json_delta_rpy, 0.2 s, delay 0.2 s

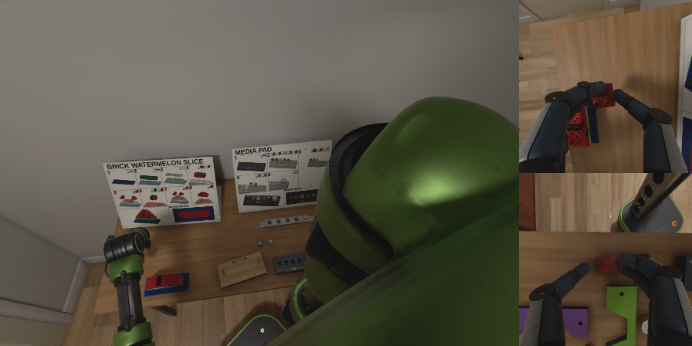R 55 -530 911, -33 22 -92, 49 87 3, 44, tips 0 -31 145, 12 30 146, -12 30 147. L 581 80 975, 15 31 -94, 69 -72 -12, 17, tips 0 18 144, 12 -8 142, -12 -23 147. Base. Camera 88 -52 1814, 45 -41 -79, -68 -74 0

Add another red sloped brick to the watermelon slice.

{"left": {"position": {"x": -25.2, "y": -1.8, "z": -7.1}, "rotation": {"roll": -0.2, "pitch": -0.3, "yaw": -1.1}, "grip": 0.00, "thumb": {"thumb_x": 0.0, "thumb_y": 1.1, "thumb_z": 0.6}}}
